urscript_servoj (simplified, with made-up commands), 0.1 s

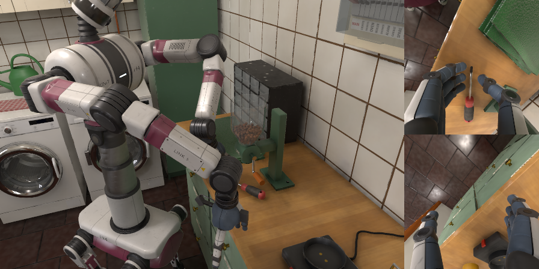R joints 98 8 22 43 -27 -58 -80, 674 -241 964, 0 0 -100, 0 100 0, 126, tips 0 -75 145, 23 74 147, 0 74 147, -23 74 147. L joints 99 7 47 94 -95 -63 -19, 497 99 923, 16 29 -94, 27 91 32, 22, tips 0 21 145, 23 -18 147, 0 -18 147, -23 -18 147. Torso joints 337. Camera 920 -774 1640, -43 76 -49, 88 47 -6
right: servoj([1.7115, 0.1385, 0.3758, 0.7571, -0.4656, -1.0155, -1.3941])
right: rq_move(0)
right: set_thumb([0.000, -0.075, 0.145])
right: set_index([0.023, 0.074, 0.147])
right: set_middle([0.000, 0.074, 0.147])
right: set_ring([-0.023, 0.074, 0.147])
left: servoj([1.7285, 0.1216, 0.8121, 1.6468, -1.6566, -1.1066, -0.3367])
left: rq_move(211)
left: set_thumb([0.000, 0.021, 0.145])
left: set_index([0.023, -0.018, 0.147])
left: set_middle([0.000, -0.018, 0.147])
left: set_ring([-0.023, -0.018, 0.147])
set_torso([0.337])

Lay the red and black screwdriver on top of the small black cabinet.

left: servoj([1.7208, 0.1189, 0.8089, 1.6276, -1.6557, -1.1010, -0.3497])
left: set_index([0.023, -0.019, 0.147])
left: set_middle([0.000, -0.019, 0.147])
left: set_ring([-0.023, -0.019, 0.147])
